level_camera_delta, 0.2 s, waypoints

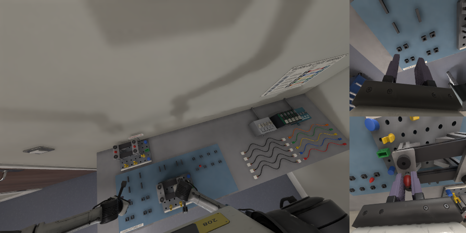R 44 855 -82, 0 100 0, -96 0 -29, 16. L -293 826 -157, 0 100 0, 94 0 -33, 36. Base. Camera 1011, 0 90 43, 100 0 0

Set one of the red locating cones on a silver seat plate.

R501503500500500500484 L500500500500501500500 B500500500
